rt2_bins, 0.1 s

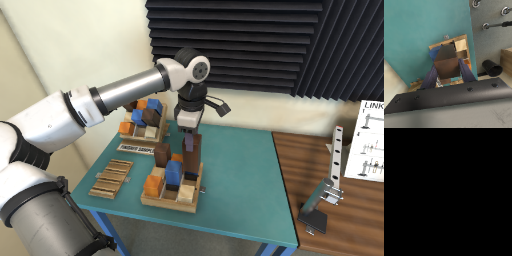R 650 -87 241, 0 0 -100, -91 41 0, 48. Base. Camera 254 -15 612, 77 -14 -63, -18 -98 0

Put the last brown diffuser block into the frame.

0 129 129 113 128 128 131 165 128 128 128
